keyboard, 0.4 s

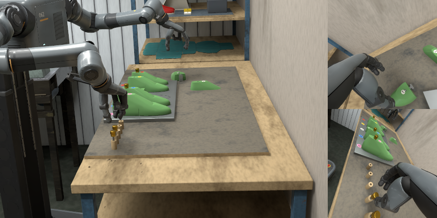R -189 525 1482, 1 100 0, 53 -1 85, 28, tips 17 25 123, 26 69 125, 6 69 124, -13 40 66. L 42 463 2256, 0 100 0, -96 0 -28, 71, tips 17 -3 124, 28 -90 125, 6 -91 125, -13 -40 67. Base. Camera 634, -1 32 95, 100 4 0

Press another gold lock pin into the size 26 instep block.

R> d2 f11 s1 x1 L> x1
